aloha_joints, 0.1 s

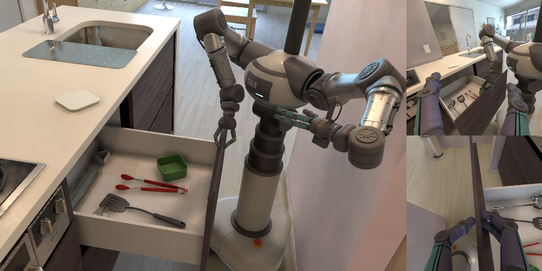R joints 129 -7 42 132 19 43 48, 275 49 331, 50 48 -72, 70 -71 1, 5, tips 0 -4 93, 8 13 97, -8 12 96. L joints 152 48 -9 68 41 -110 -34, 311 293 584, 1 -100 -7, -97 1 -22, 83, tips 0 50 96, 8 -49 97, -8 -49 97. Torso joints 214. Camera 879 684 944, -53 -65 -55, -80 59 7
[2.654, 0.839, -0.156, 1.191, 0.723, -1.923, -0.585, 1.00, 0.000, 0.050, 0.096, 0.008, -0.049, 0.097, -0.008, -0.049, 0.097, 2.244, -0.117, 0.732, 2.304, 0.332, 0.755, 0.840, 0.06, 0.000, -0.004, 0.093, 0.008, 0.013, 0.097, -0.008, 0.012, 0.096, 0.214]

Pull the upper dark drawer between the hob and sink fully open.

[2.654, 0.839, -0.156, 1.191, 0.723, -1.924, -0.585, 1.00, 0.000, 0.050, 0.096, 0.008, -0.049, 0.097, -0.008, -0.049, 0.097, 2.241, -0.133, 0.750, 2.304, 0.344, 0.771, 0.848, 0.03, 0.000, -0.005, 0.094, 0.008, 0.010, 0.096, -0.008, 0.008, 0.095, 0.214]
